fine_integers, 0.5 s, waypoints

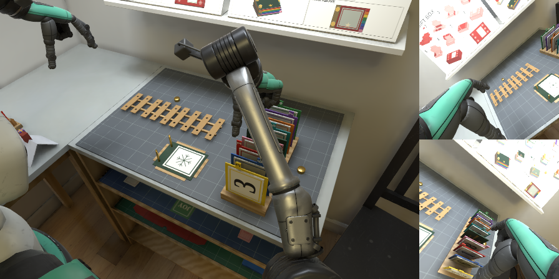R 551 -204 281, 0 0 -100, 100 0 0, 72, tips 15 -12 123, 16 105 124, 6 43 74, -10 40 66, -22 39 60. L 464 247 349, 0 0 -100, -100 0 0, 96, tips 15 12 123, 24 -105 124, 6 -106 125, -10 -40 66, -22 -39 59. Base. Camera 143 -405 667, 56 43 -71, 56 -83 -6
55098,-20443,28067,22177,22176,-18,7174,1510,-1230,12299,1565,10544,12384,595,4345,7406,-1019,3981,6587,-2164,3889,6020,46442,24730,34913,22216,-22196,92,9600,1509,1230,12299,2388,-10539,12435,593,-10619,12530,-1020,-4005,6616,-2170,-3879,5940,0,0,0

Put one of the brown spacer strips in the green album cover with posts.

55323,-20774,27867,22209,22231,-18,7107,1492,-1200,12307,1577,10563,12423,595,4343,7396,-1023,3989,6583,-2137,3890,6003,46582,24487,35008,22216,-22186,-7,9600,1504,1203,12307,2351,-10556,12428,548,-10620,12530,-1028,-4012,6614,-2143,-3879,5922,6227,-8368,-2207
